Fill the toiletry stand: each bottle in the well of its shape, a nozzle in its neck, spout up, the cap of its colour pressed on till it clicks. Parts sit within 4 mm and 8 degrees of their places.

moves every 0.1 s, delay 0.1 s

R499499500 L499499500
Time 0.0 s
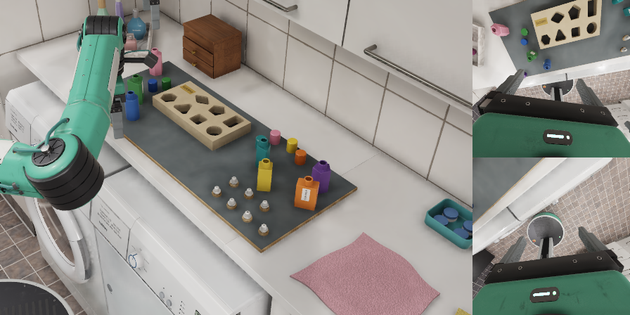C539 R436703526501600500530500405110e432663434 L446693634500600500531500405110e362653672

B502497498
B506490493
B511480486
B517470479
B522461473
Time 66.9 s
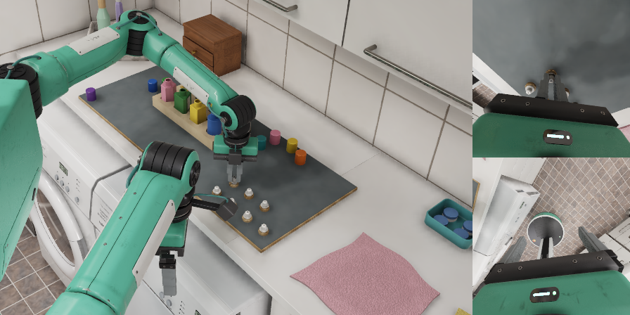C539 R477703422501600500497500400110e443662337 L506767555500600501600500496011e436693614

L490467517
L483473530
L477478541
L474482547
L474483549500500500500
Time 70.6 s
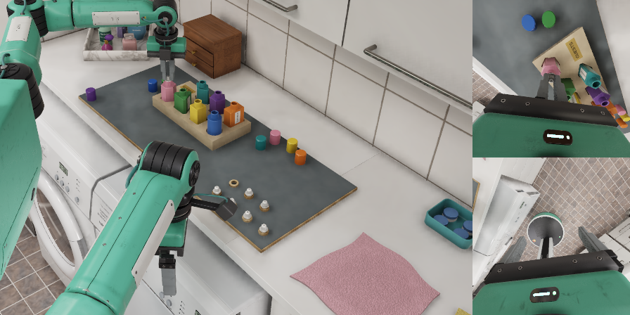C539 R477703422501600500497500400110e443663337 L455748646501600500600499496011e362694630

hold
hold
L499496499
L500486498
L501476494
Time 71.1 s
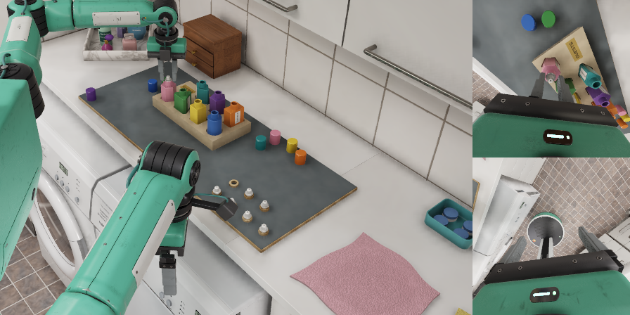C539 R477703422501600500497500400110e443663337 L455748646501600500600499495026e363694630

L505478481
L510487467
L515496455
L517501449
L517505446
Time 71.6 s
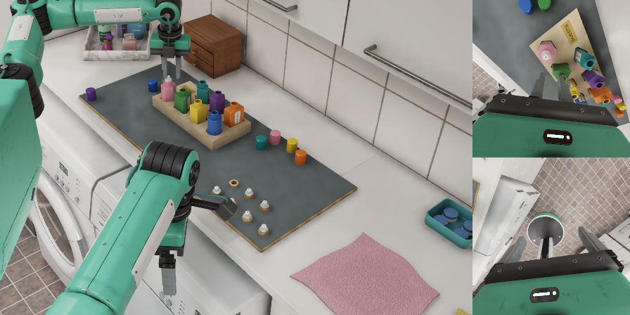C539 R477703422501600500497500400110e443663337 L461741631501600500600499496026e368692630

L517507446
L518508446
L518508446
L518508445
L517509446
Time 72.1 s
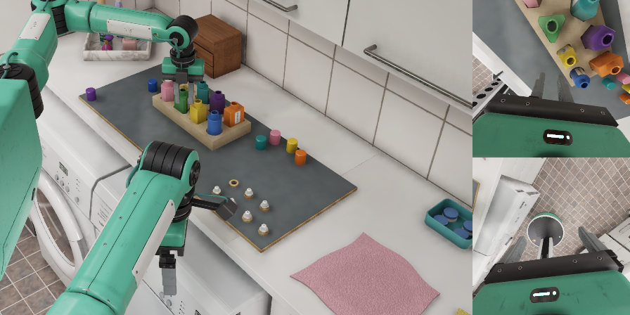C539 R477703422501600500497500400110e443663337 L472746604501600500600499496026e384691631

L517510447
Re501500501 L517511447e546496492
L517511446
L518510447
L517513447
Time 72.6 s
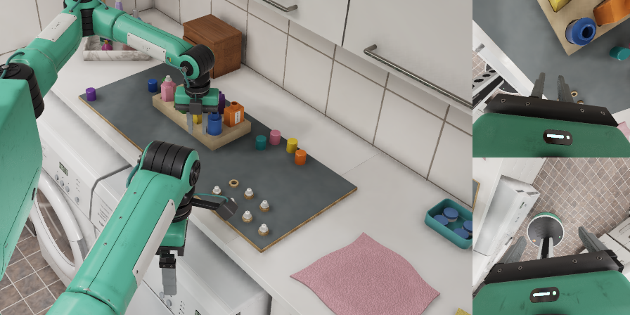C539 R477703422501600500497500400110e443663337 L482752576501600500600499496026e408689627

L517513448500500500500
L516514450
L514515455e545503477
L511515463e535502480
L509514472
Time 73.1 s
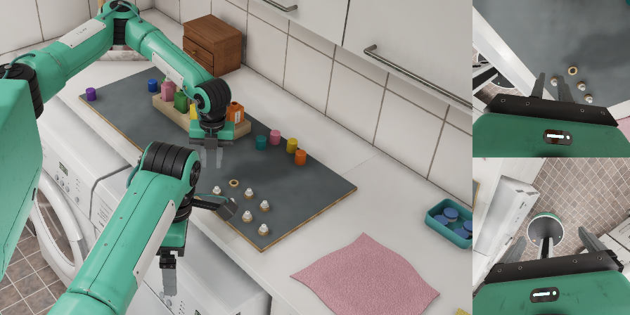C539 R477703422501600500497500400110e443663337 L491759553500600501600500496026e428690620

L505513483
L501511492
L500506498
hold
hold
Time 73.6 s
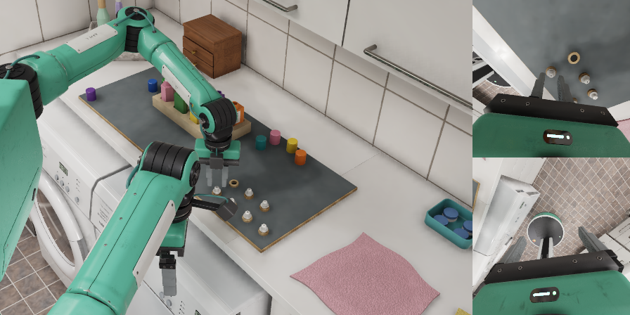C539 R477703422501600500497500400110e443663337 L495765545501600500600499496026e436692615

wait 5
L499499500
hold
hold
L498505500
L498511500
L499511500
L499507500
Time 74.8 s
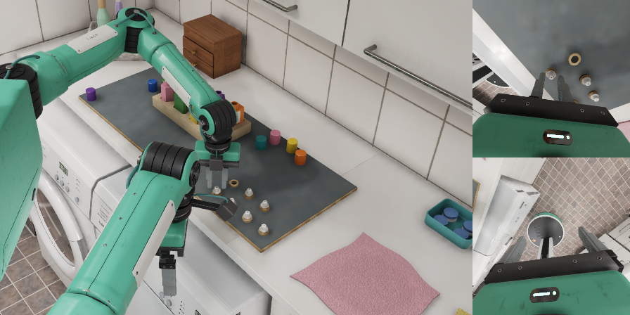C539 R477703422501600500497500400110e443663337 L494768545501600500600499496026e435693615

L499504499
hold
L499500500
L499499500500500500474
hold
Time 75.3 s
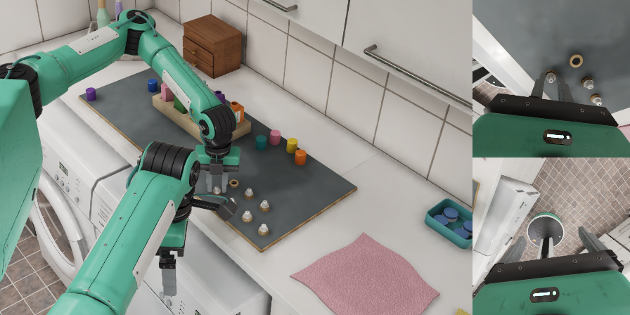C539 R477703422501600500497500400110e443663337 L495770546501600500600499496026e436694615

hold
hold
L499497500
L499486500
L499474501
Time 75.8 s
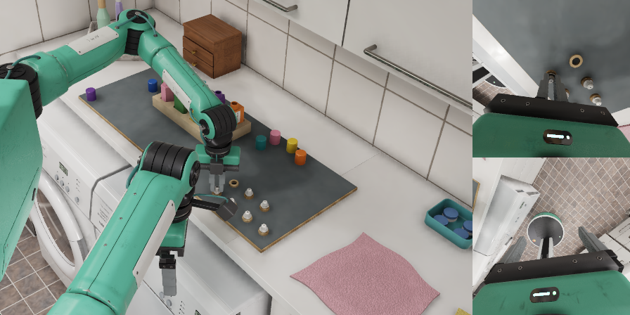C539 R477703422501600500497500400110e443663337 L495768546501600500600499496011e435694615

L498467507
L497468517
L496473531
L494478544e469492517
L494481551e464493519
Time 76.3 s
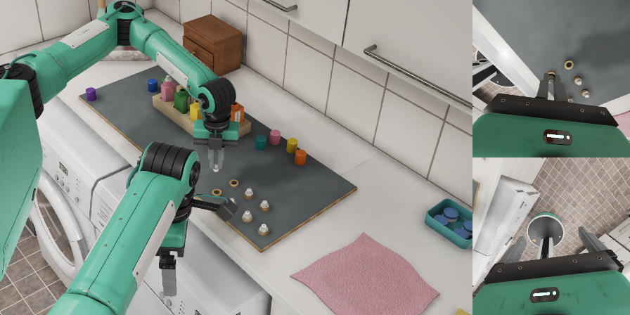C539 R477703422501600500497500400110e443663337 L493754558501600500600499495011e425689621

L494483553
L494485553
L494486552
L494486552
L494487553
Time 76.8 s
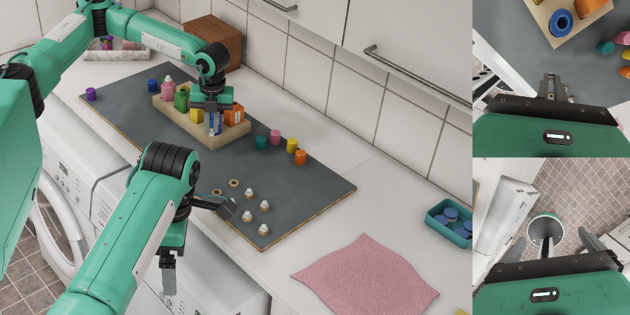C539 R477703422501600500497500400110e443663337 L489747583501600500600499495011e409689627

L493488553
L493488553
L494489553
L494490553
L494491553
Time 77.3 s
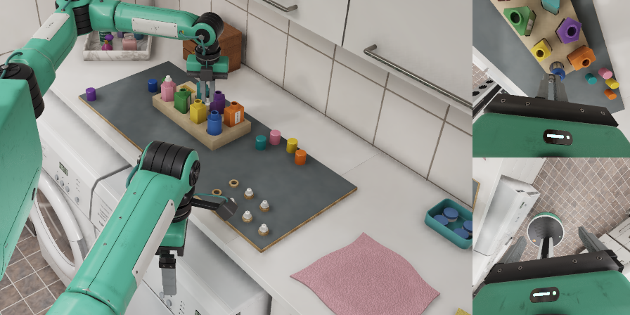C539 R477703422501600500497500400110e443663337 L485741614501600499600499495011e393690630

L494492553
L494493550
L494495546
L495498538
L496502529
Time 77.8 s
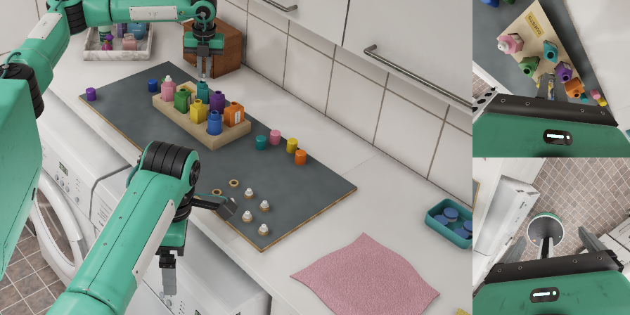C539 R477703422501600500497500400110e443663337 L482739639501600499600499495011e389690631

L497506518
L497508509
L498505503
hold
hold
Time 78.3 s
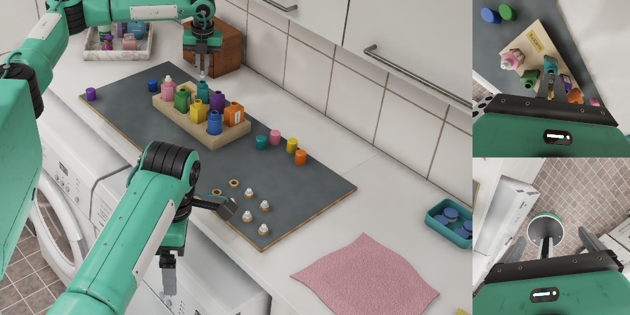C539 R477703422501600500497500400110e443663337 L481742644501600500600499496011e388690631

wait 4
L499498498
hold
L499499498
hold
hold
L499498499
hold
hold
hold
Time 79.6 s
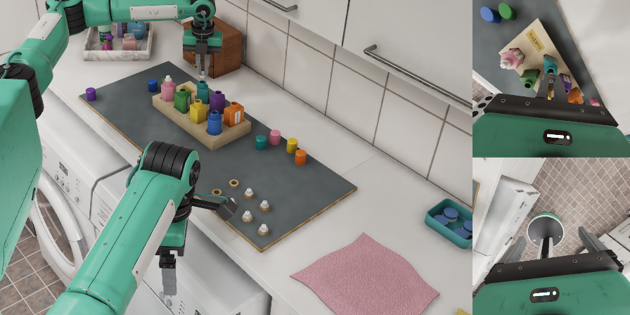C539 R477703422501600500497500400110e443663337 L481742644501600500600499496011e388690631

L499504499
L499509499499500499500
L499512499
L499512499
L499509499
L499507498
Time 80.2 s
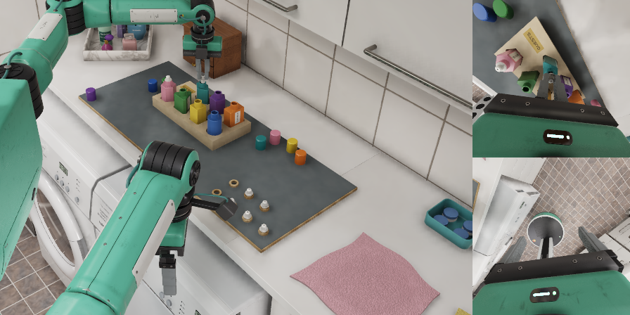C539 R477703422501600500497500400110e443663337 L481746644501600499600499496011e388691631

hold
L498500499
L499500499
hold
L499500499500500500515
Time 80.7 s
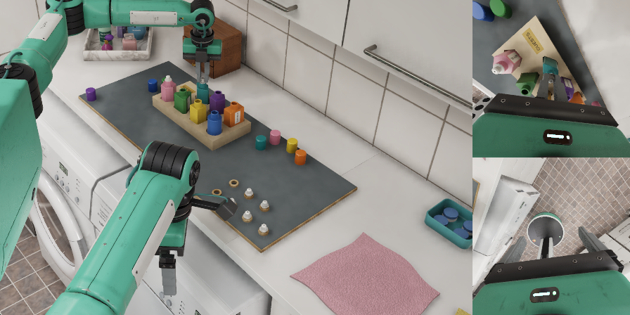C539 R477703422501600500497500400110e443663337 L481748644501600499600499496011e388691631

hold
hold
hold
L499496499
L499485497
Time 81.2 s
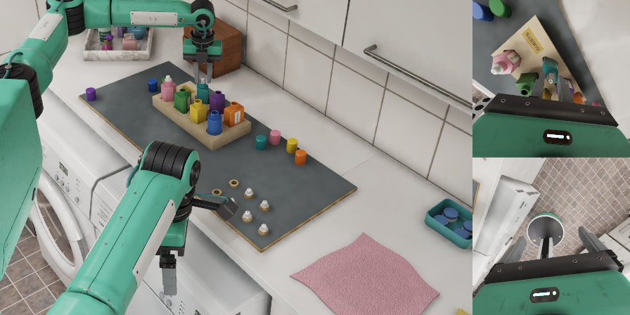C539 R477703422501600500497500400110e443663337 L481749644501600499600499496026e388691631

L500476494
L504478482
L509486468
L513495455
L515501448
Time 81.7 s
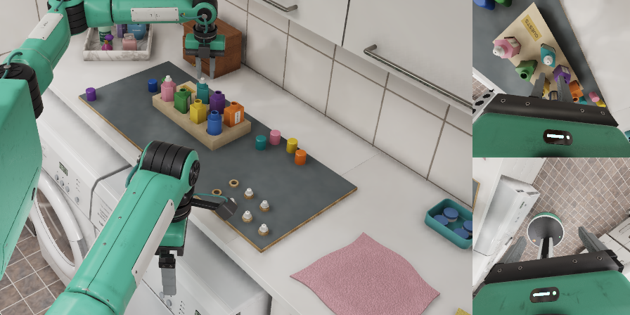C539 R477703422501600500497500400110e443663337 L484741635502600499600498496026e390690631

Re501500501 L515505445e522496496
L515506445500500500500
L515504446
L514506446
L515507446
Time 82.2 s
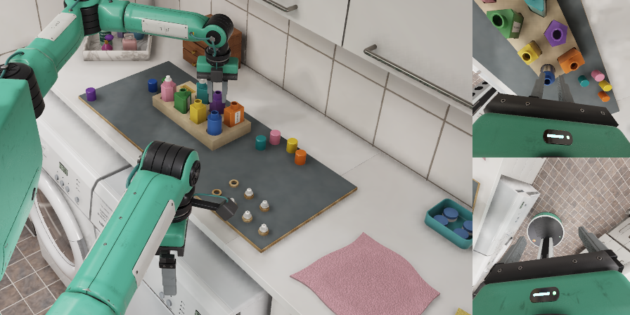C539 R477703422501600500497500400110e443663337 L494744608501600500600499496026e401689629

L516508445500500500500
L515511446e537497486
L515512446e539498484
L515513448e537499483
L514514448e539502480
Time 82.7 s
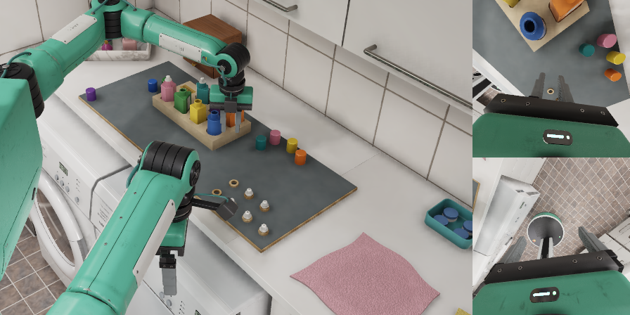C539 R477703422501600500497500400110e443662337 L504750577501600500600499496026e422688622

L514514447e540502477
L514514447e541503474
L514514451e537503474
L512515456500500500500
L510515464
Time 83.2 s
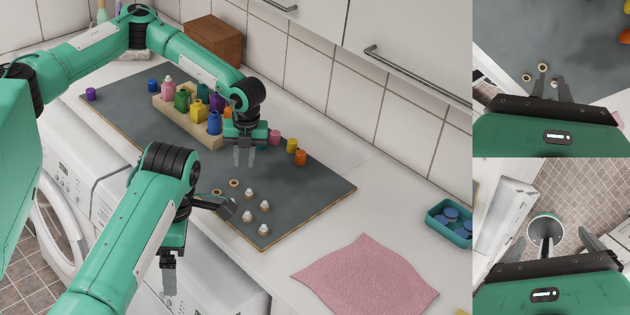C539 R477703422501600500497500400110e443663337 L513759552500600500600500496026e442689610

L507514472
L504512484
L501511492
L500506498
hold
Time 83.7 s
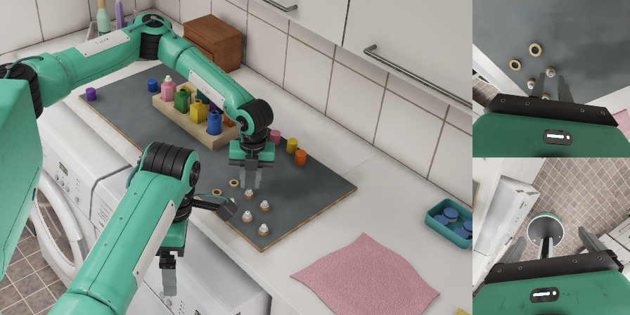C539 R477703422501600500497500400110e443662337 L516765544500600500600500496026e448692605

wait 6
L499499501
hold
hold
hold
L498505499
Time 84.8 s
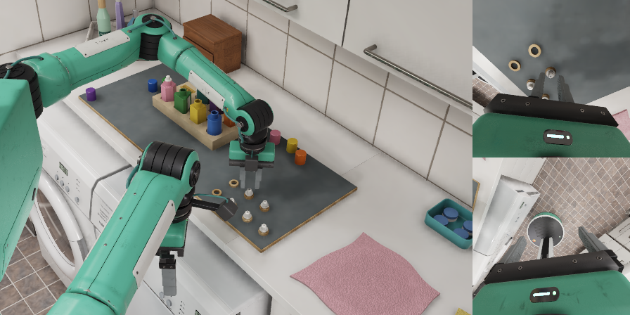C539 R477703422501600500497500400110e443662337 L516765544501600500600499496026e448692605

L498511499
L499511499
L499507500
L499503500
L498502500
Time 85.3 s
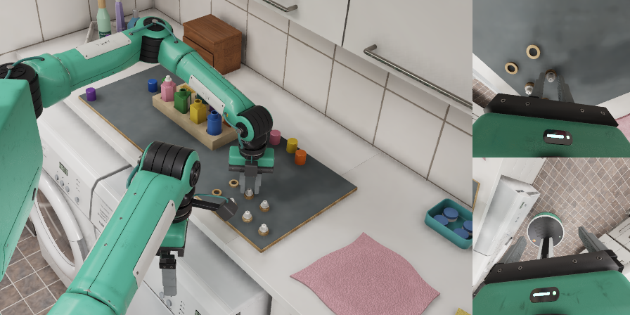C539 R477703422501600500497500400110e443662337 L516770544501600500600500496026e448694605

hold
hold
L499499499500500500474
hold
hold
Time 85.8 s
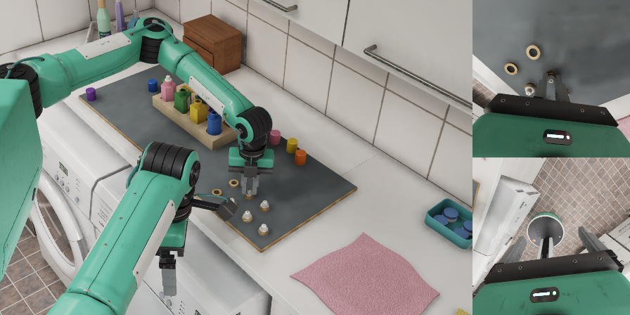C539 R477703422501600500497500400110e443662337 L516770544500600500600500496011e448694605

L499499500
L499497500
L499486500
L499473501
L496466507
L491468516
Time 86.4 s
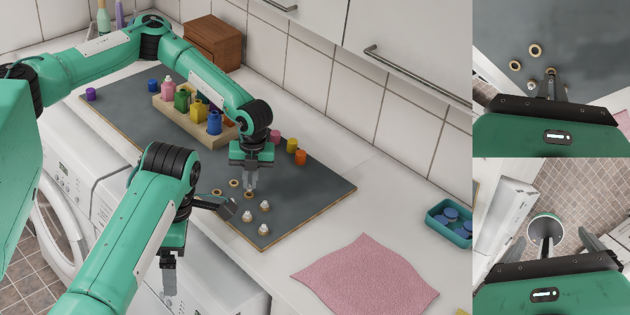C539 R477703422501600500497500400110e443662337 L516763544501600500600499496011e448693606

L484473529
L478478540
Re501500501 L475481546e463492527
L475483548
L475485547
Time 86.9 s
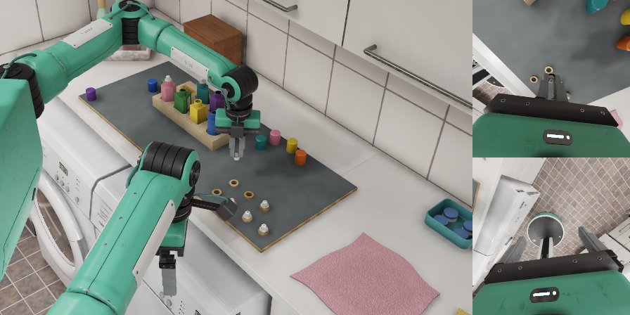C539 R477703422501600500497500400110e443662337 L505751562501600500600499496011e433688616

L475486547
L475486547
L474487548
L474488548
L474489548
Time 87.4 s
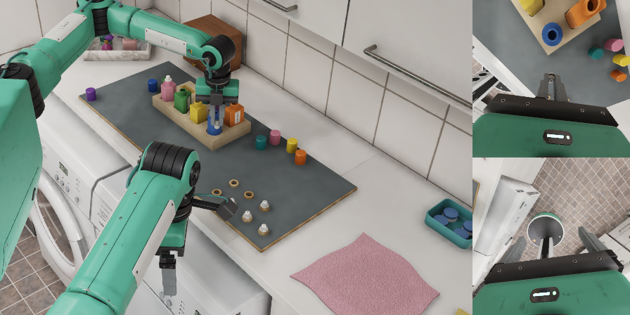C539 R477703422501600500497500400110e443662337 L490744590501600500600499496011e405689628

L475489548
L475490548
L475490548
L474491548
L475493545
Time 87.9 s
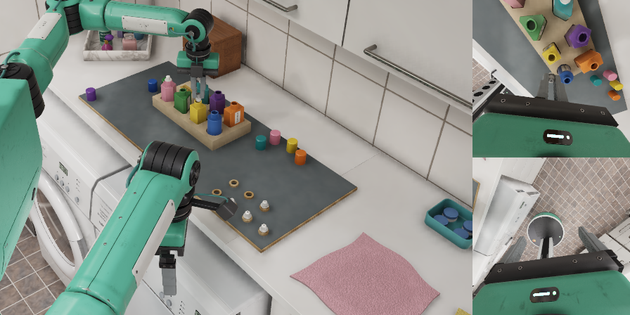C539 R477703422501600500497500400110e443662337 L478740612501600500600499496011e388690631

L478496541
L481499534e481505500
Re501502500 L485503526e487506500
L490506516
L495507508
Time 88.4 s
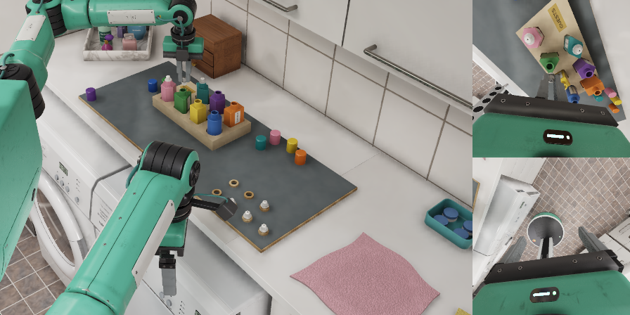C539 R477703422501600500497500400110e443663337 L468740631501600500600499496011e375693631

L497506503
hold
hold
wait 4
L499498498
hold
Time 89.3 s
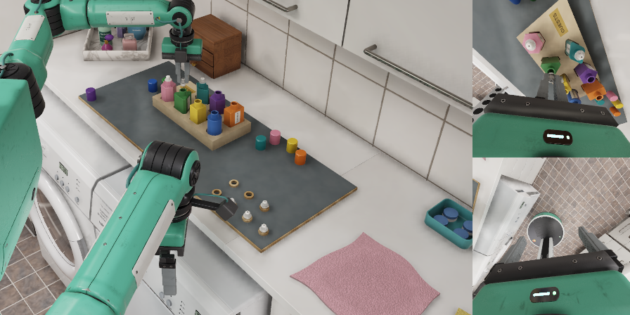C539 R477703422501600500497500400110e443663337 L467742632500600500600500496011e374693631

hold
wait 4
L499504498500500499500
L499510498
L498513499
L499511499
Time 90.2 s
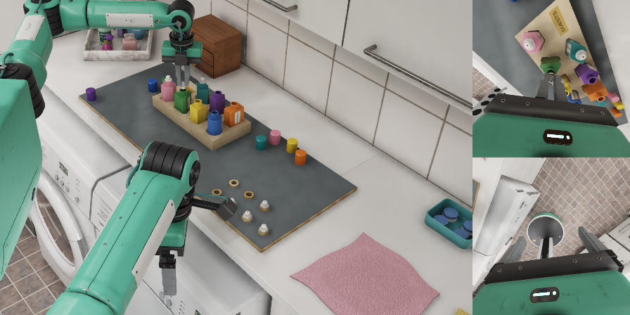C539 R477703422501600500497500400110e443663337 L467746632501600500600499496011e373693631

L499509499
L499507499
hold
hold
L499500499
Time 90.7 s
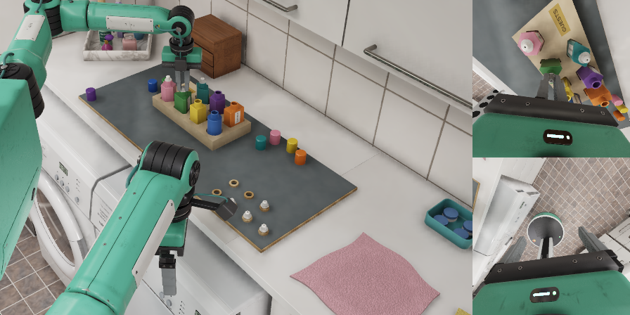C539 R477703422501600500497500400110e443663337 L467749632501600500600499496011e373692631

hold
L499500499500500499515
hold
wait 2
L499496498
L499486497
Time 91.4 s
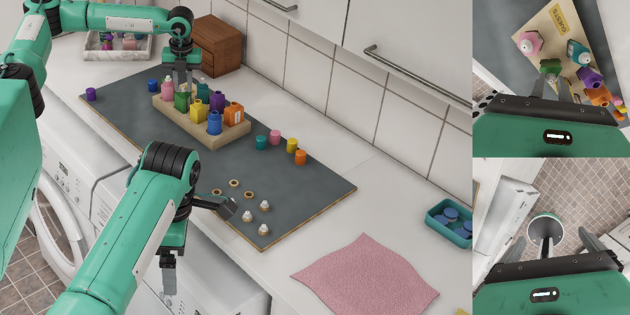C539 R477703422501600500497500400110e443663337 L467749632502600500600498496026e373693631

L501477494
L505478483
L509486469
L513495457500500501500
L516502450
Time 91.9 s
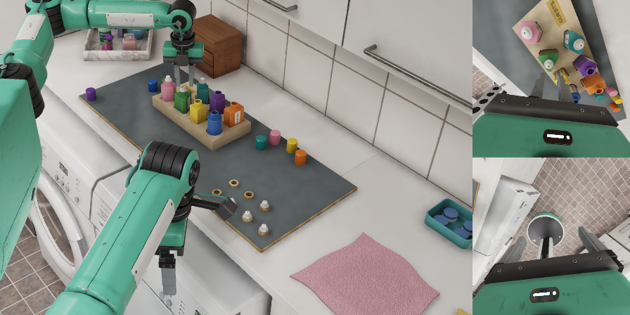C539 R477703422501600500497500400110e443663337 L469741625502600500600498496026e376692631

L517505447
L517506446
L516507446
L516508446
Re501500501 L516509447e541494492
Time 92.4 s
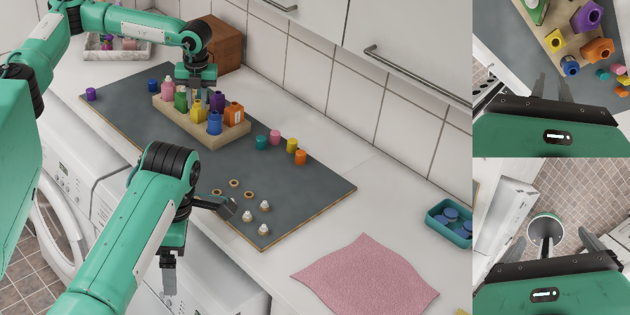C539 R477703422501600500497500400110e443663337 L481745596501600500600499496026e396690630

L517510448
L517509448
L516511448
L516511447500500500500
L516512448
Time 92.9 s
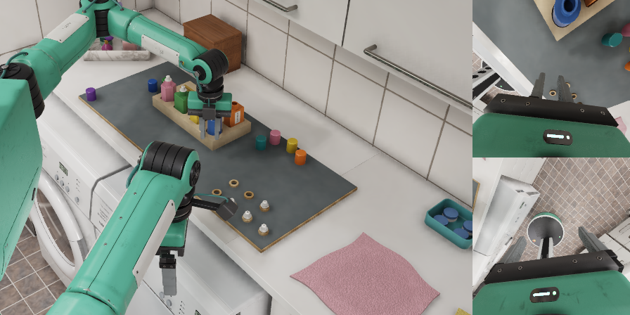C539 R477703422501600500497500400110e443663337 L491750569501600500600499496026e419688624

L517513448e547500475
L516514449e546499472
L515514452
L513514457
L510514465
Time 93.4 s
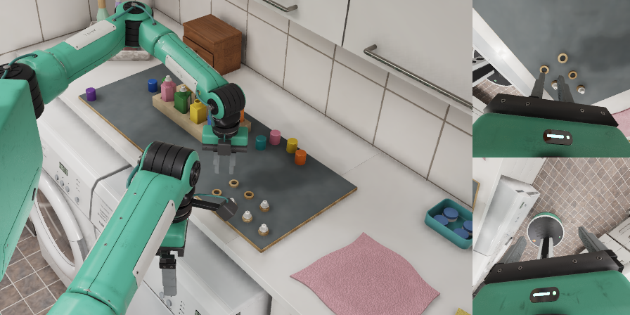C539 R477703422501600500497500400110e443663337 L500757546500600501600500496026e438689613

L507514474
L504513484
L502511492
L500506498500500500500
hold
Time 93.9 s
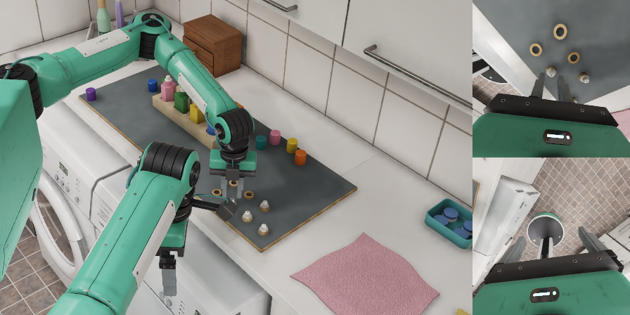C539 R477703422501600500497500400110e443663337 L504765534501600500600499496026e448692605

L499499500
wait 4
L499499501
hold
hold
hold
L499505500
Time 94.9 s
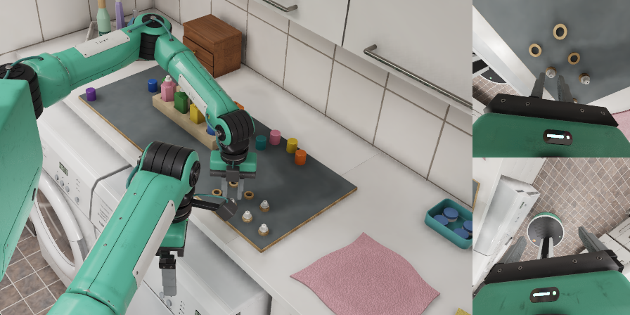C539 R477703422501600500497500400110e443663337 L504765534501600501600499496026e448692605

L499510500
L499511500
L499507500
L499504500
L499502500
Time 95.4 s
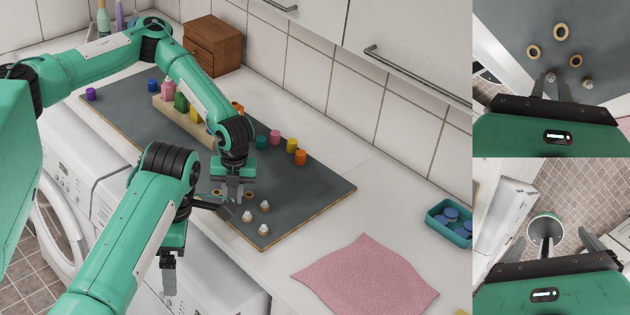C539 R477703422501600500497500400110e443663337 L504770534500600501600500496026e448694605

hold
hold
L499499499500500500474
hold
L499499500
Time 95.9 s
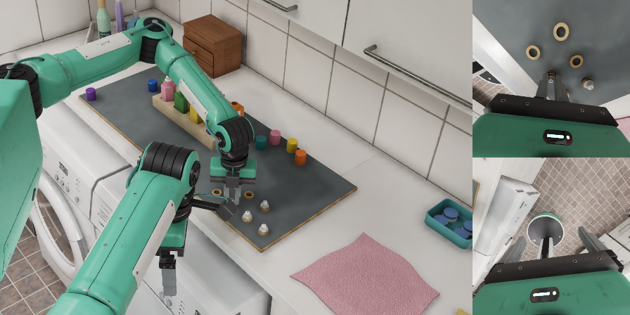C539 R477703422501600500497500400110e443663337 L504770534500600501600500496011e448694605

hold
L499496500
L499484500
L499471502e499486502
L498466510
L497467522
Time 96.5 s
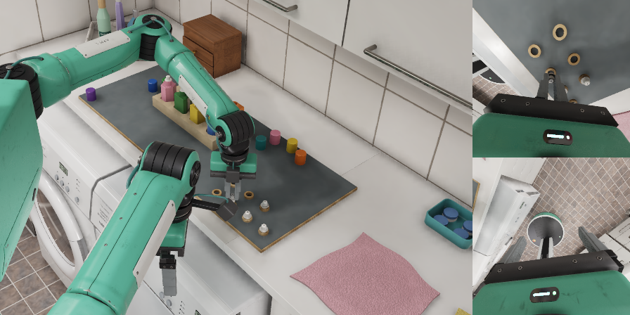C539 R477703422501600500497500400110e443663337 L505764534501600500600499496011e447692606

L496472537
L495478549
L495481556
L494483557
L494484557e466497520
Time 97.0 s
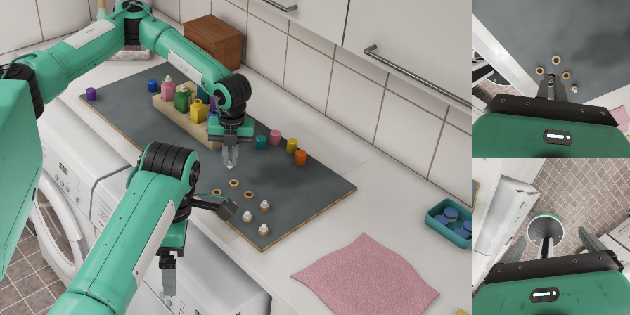C539 R477703422501600500497500400110e443663337 L502750557501600500600499496011e429687619

L495485556e468497517
L495486556e469498515
L494487557
L495487557
L494488557
